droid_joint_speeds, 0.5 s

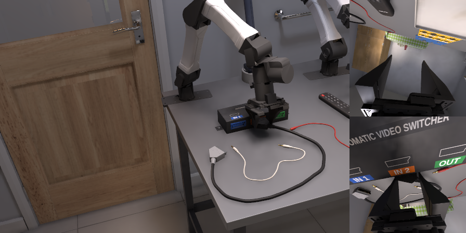R joints 32 19 101 45 96 26, 379 -104 35, 28 4 -96, -9 100 2, 52. L joints -8 -43 155 3 76 -1, 351 298 120, 90 -13 -41, 10 99 -8, 75. Camera 1347 -478 707, -85 8 -52, 16 98 -11

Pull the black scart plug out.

[0.00, -0.01, 0.02, -0.03, -0.01, -0.08, 0.52, 0.00, 0.00, 0.00, 0.00, 0.00, 0.00, 0.00]
